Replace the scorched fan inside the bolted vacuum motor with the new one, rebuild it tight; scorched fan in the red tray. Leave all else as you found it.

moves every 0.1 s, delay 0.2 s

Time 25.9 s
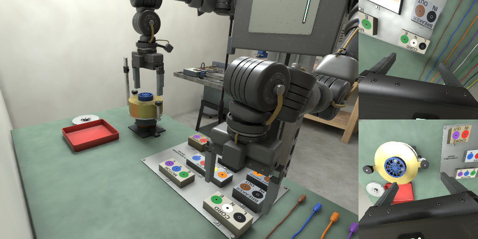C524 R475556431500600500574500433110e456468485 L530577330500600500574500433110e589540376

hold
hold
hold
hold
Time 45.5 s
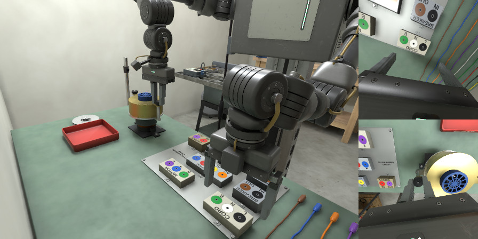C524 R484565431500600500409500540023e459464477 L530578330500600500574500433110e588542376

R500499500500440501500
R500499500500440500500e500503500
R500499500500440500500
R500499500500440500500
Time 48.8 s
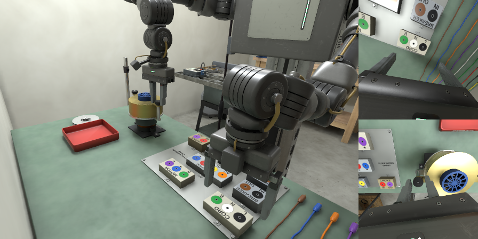C524 R484565431500600500436500577034e458469479 L529578330500600500574500433110e588542376

R501499500500560500500
R501500500500560500500
R500500500500560500500e500503500
R500500500500560500500
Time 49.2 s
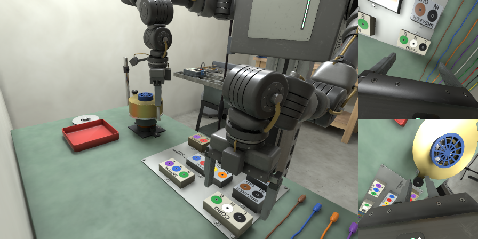C524 R484565431500600500519500598034e457471480 L530578330500600500574500433110e588542376

R500500500500560500500e500498500
R500500500500560500500e501495498
R500499500500559500500
R501500500500559500500e499502501
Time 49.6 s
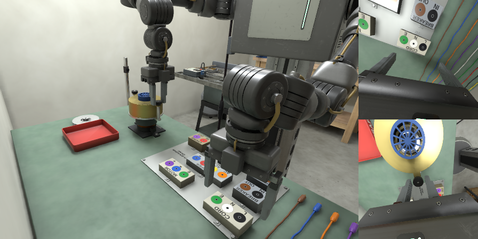C524 R484565432500600500588500548034e458471480 L530578330500600500574500433110e588542376

R500501501500554500500
R500500500500545500500
R500500500500527500500
R500500500500510500500
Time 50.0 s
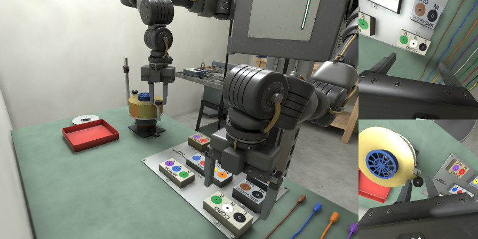C524 R484565431500600500595500469034e457472480 L530578330500600500574500433110e588542376

R500499500500502500500
hold
hold
R501500500500500500466
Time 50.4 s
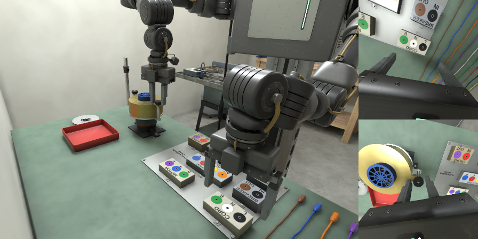C524 R484565431500600500589500454034e457473480 L530578330500600500574500433110e588542376

hold
hold
R500500500
hold
hold
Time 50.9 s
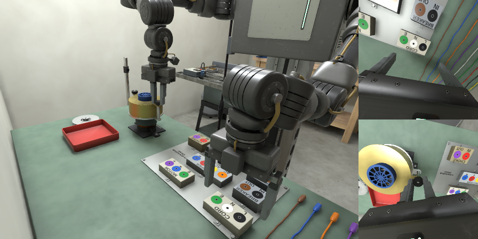C524 R484565431500600500589500454023e457473480 L530578330500600500574500433110e588542376

R500500500500497500500
R500500500500481500500
R500500500500464500500e500494500
R500500500500451500500
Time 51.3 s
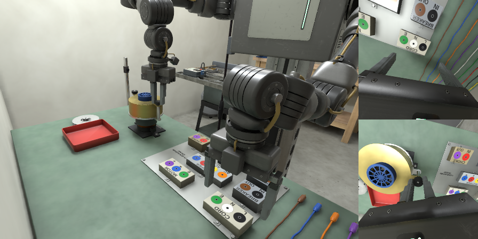C524 R484565431500600500593500464023e457473480 L530578330500600500574500433110e588542376

R500500500500443500500
R500500500500440500500e502494497
R500500500500440500500
R500500500500440500500
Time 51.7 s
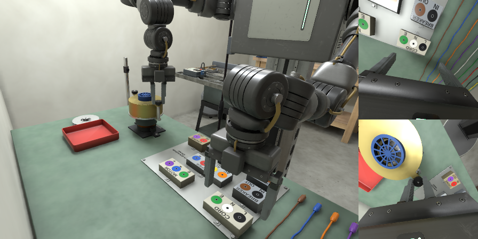C524 R484565431500600500592500540023e458470480 L530578330500600500574500433110e588542376

R500500500500440500500
R500500500500440500500e502493496
R500500500500440500500
R500500500500439501500
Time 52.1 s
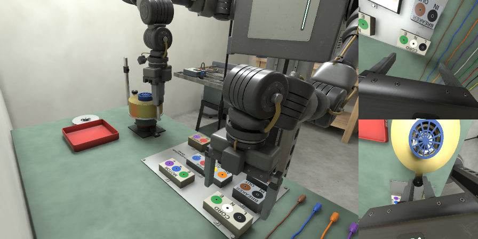C524 R484565431500600500528500596023e458468479 L530578330500600500574500433110e588542376

R500500500500439501500e502493497
R500500500500440500500
R500500500500440500500
R500500500500440500500
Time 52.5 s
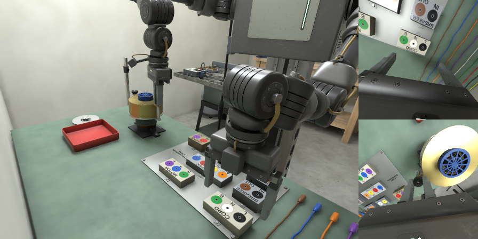C524 R484565431500600500443500582023e459465478 L530578330500600500574500433110e588542376

R500500500500440500500e502494496
R500500500500440500500
R500500500500439500500
R500500500500439500500
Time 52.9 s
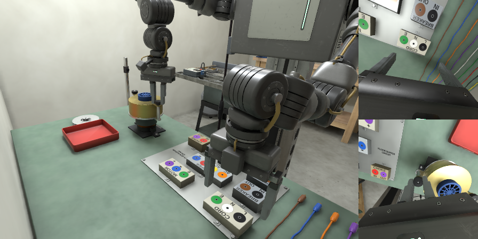C524 R484565431500600500400500510023e459463477 L530578330500600500574500433110e588542376

R500500500500440500500e500502500
R500500500500440500500
R500500500499440500500
R500500500500440500500
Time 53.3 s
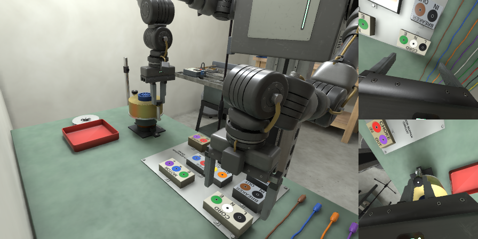C524 R484565431500600500430500429023e460463477 L530578330500600500574500433110e588542376

R500500500500441500500e502493497
R500500500500446500500
R500500500500455500500
R500500500500472500500
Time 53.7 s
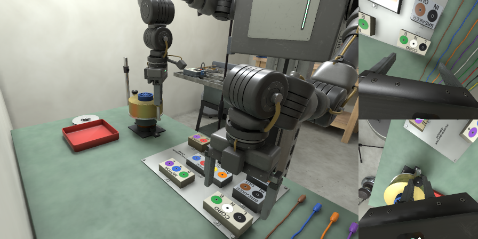C524 R484565431500600500506500400023e460461476 L530578330500600500574500433110e588542376

hold
hold
hold
R500500500500500500511
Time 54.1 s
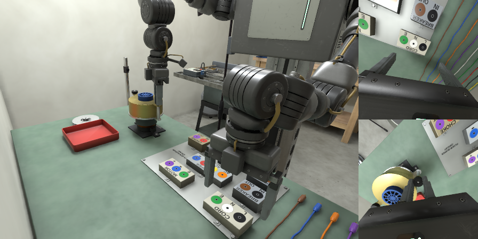C524 R484565431500600500531500405023e460460475 L530578330500600500574500433110e588542376

hold
hold
hold
R500500500500509500500
R501500500500526500500
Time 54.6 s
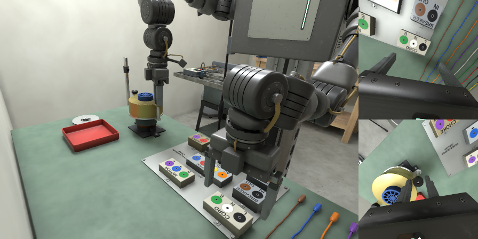C524 R484565431500600500531500405034e460460475 L530578330500600500574500433110e588542376

R501500500500541500500e498503503
R500500500500550500500
R500500500500554500500
R500500500500555500500e498505503
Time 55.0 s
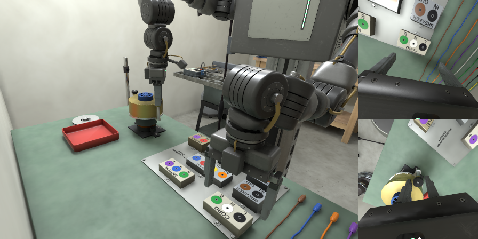C524 R484565431500600500478500402034e460462476 L530578330500600500574500433110e588542376

R500500501500555500500
R500500500500556500500
R501500500500556500500e500504500
R500500500500556500500
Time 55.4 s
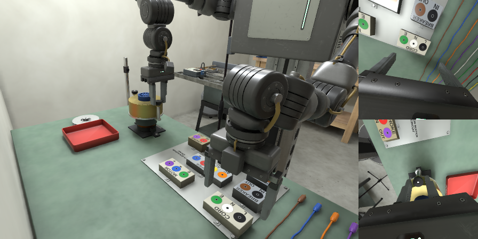C524 R484565431501600500414501449034e459464478 L530578330500600500574500433110e588542376

R500499500500555501500
R500500500500556501500
R500500500500556500500e498504503
R500500501500556500500
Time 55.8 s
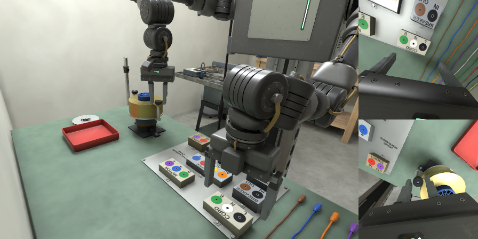C524 R484565431500600500404500528034e459467478 L530578330500600500574500433110e588542376

R501500500500556500500
R501500500500556500500e500504500
R500500500500556500500
R500500500500555500500
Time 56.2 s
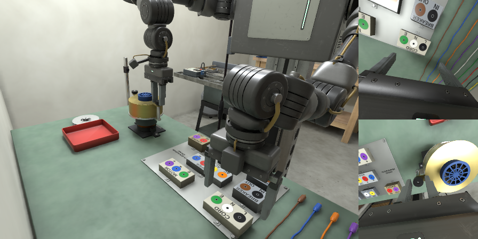C524 R484565432500600500455500589034e458468479 L530578330500600500574500433110e588542376

R500500500500555500500
R500500500500556500500e500503500
R500500500500556500500
R501500500500556500500
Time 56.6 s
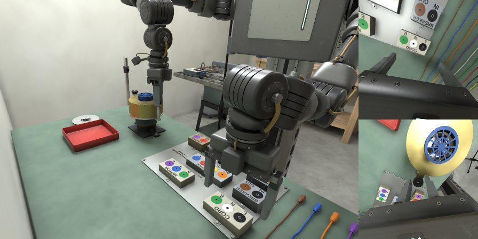C524 R484565431500600500534500594034e458471480 L530578330500600500574500433110e588542376

R501500500500553500500
R500500500500547500500e500501500
R500499500500535500500e501495498
R500499500500517500500
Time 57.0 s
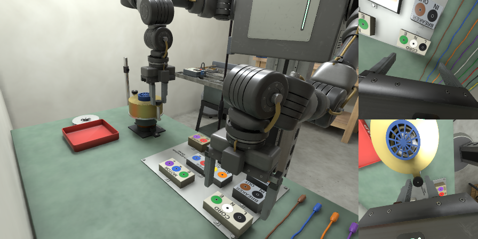C524 R484565431500600500590500544034e457472480 L530578330500600500574500433110e588542376

hold
hold
hold
R500500500500500500466
hold
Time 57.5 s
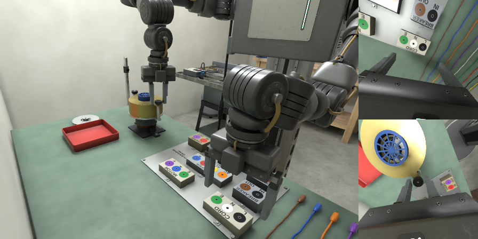C524 R484565431500600500595500530034e458471480 L530578330500600500574500433110e588542376

hold
hold
R500500500500491500500
R500500500500474500500
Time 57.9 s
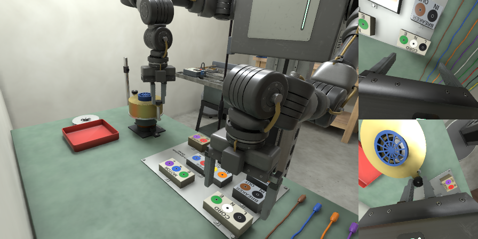C524 R484565431500600500595500530023e458471480 L530578330500600500574500433110e588542376

R500500500500459500500
R500500500500450500500e501493498
R500500500500446500500
R500500500500444500500
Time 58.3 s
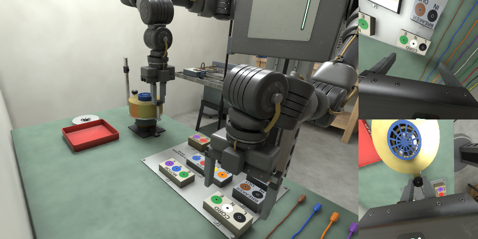C524 R484565431500600500567500574023e458470479 L530578330500600500574500433110e588542376

R500500500500444500500
R500500500500445500500e501493498
R500500500500445500500
R500500500500444500500
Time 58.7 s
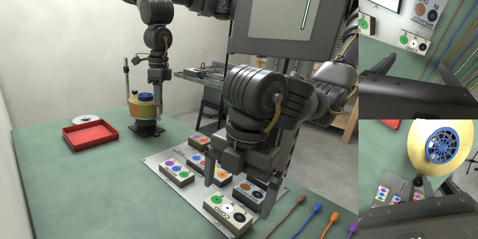C524 R484565431500600500492500600023e458468479 L530578330500600500574500433110e588542376

R500500500500443500500
R500500500500443500500e502493497
R500500500500444500500
R500500500500445500500
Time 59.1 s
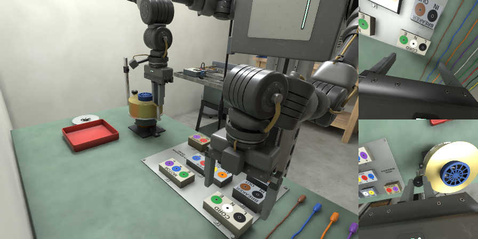C524 R484565431500600500422500562023e459466478 L530578330500600500574500433110e588542376

R500500500500444500500
R500500500500444500500e502493497
R500500500500445500500
R500500500500444500500
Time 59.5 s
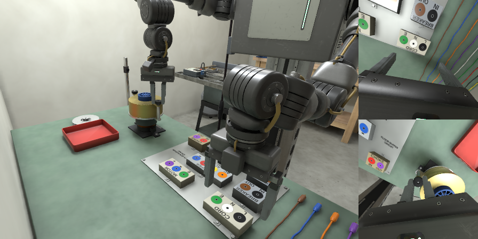C524 R484565431500600500401500485023e459463477 L530578330500600500574500433110e588542376

R500500500500443500500
R500500500500443500500e499503501
R500500501500445500500
R500500500500444500500
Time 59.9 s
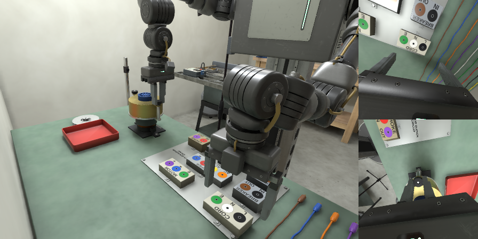C524 R484565431500600500443500418023e460463477 L530578330500600500574500433110e588542376

R500500500500447500500
R500500500500452500500
R500499500500465500500
R500498500500484500500
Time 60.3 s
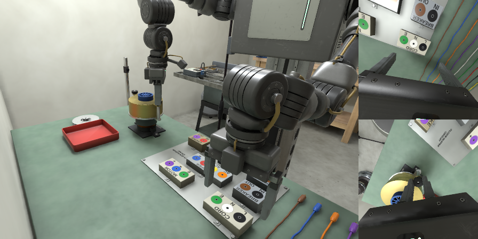C524 R484565431500600500516500401023e460462476 L530578330500600500574500433110e588542376

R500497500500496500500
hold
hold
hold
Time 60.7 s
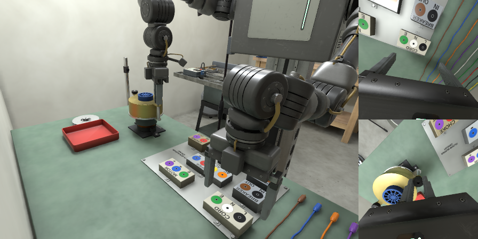C524 R484564431500600500530500405023e460461476 L530578330500600500574500433110e588542376

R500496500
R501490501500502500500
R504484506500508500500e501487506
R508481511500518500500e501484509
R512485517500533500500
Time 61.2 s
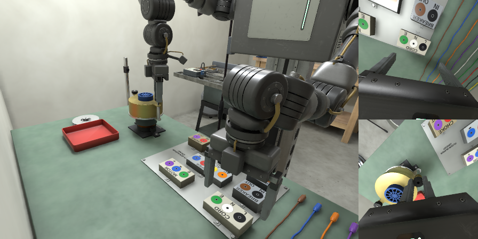C524 R484561432500600500525500403023e460458478 L529578330500600500574500433110e588542376

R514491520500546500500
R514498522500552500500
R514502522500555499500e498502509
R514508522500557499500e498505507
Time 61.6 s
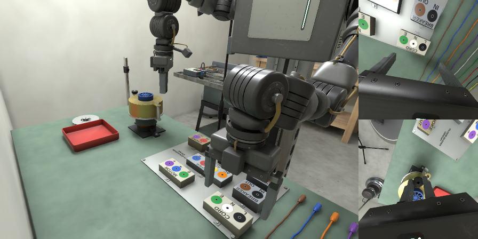C524 R490556440500600500466500406023e459456483 L530578330500600500574500433110e588542376

R514512520500558500500e498509502
R513517518500558500500e497514500
R511519515500556500500e497516498
R509522513500556499500e496521501
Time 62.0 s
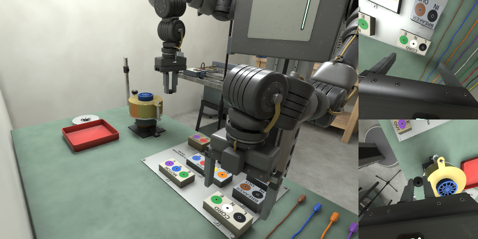C524 R495561449500600500407500462023e458460485 L530578330500600500574500433110e588542376

R507523512500557500500e495530503
R506525511500558500500e496532503
R506525508500557500500e498526500
R505526507500558500500e500521497
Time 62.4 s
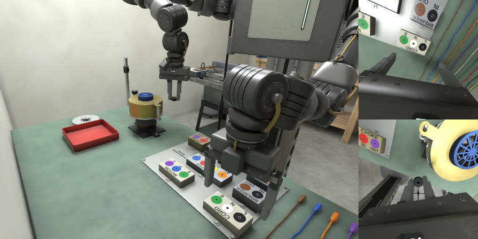C524 R499571454500600500409500542023e456471485 L530578330500600500574500433110e588542376

R504526505500557500500e500524499
R503526504500556500500e499532506
R502527504500556500500
R502527503500551500500
